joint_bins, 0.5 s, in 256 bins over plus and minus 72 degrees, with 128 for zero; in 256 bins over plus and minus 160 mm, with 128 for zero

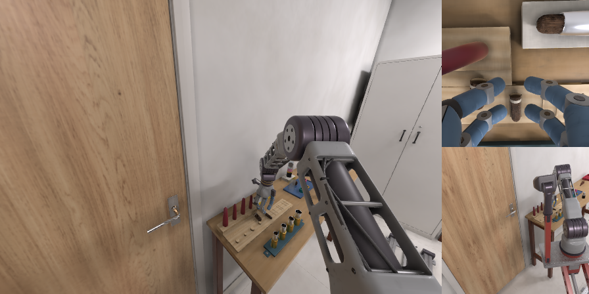R joints 3 52 81 0 47 49, 915 -30 41, 0 0 -100, 63 -78 0, 21, tips 18 -19 147, 18 18 147, -18 18 147, -18 -18 147. Torso joints 463. Base. Camera 279 191 617, 94 1 -34, 1 -100 0

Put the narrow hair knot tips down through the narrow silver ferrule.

128 132 128 128 124 128 20 128 133 128 128 123 128 128 124 128 128 133 128 128 128 128 128
